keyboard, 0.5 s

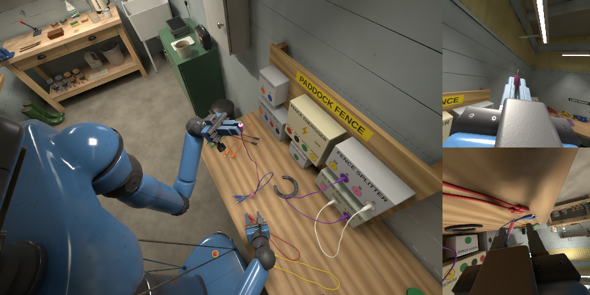R 2 966 245, -14 57 81, -99 0 -17, 42. L -22 459 367, 71 -49 -50, -57 0 -82, 11. Base. Camera 1024, -13 83 55, 99 15 0

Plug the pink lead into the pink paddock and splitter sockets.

L> d7 r53 w9 x11
